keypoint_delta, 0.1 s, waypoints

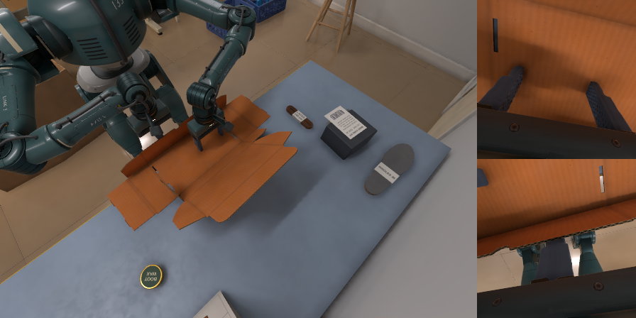R -257 631 427, 2 100 0, -74 1 -67, 0. L -103 681 448, 1 100 -1, -73 0 -68, 81. Base. Camera 1476, -1 88 48, 100 1 0

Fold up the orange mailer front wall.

R520510477499501501499501501 L499513501497502503506498507
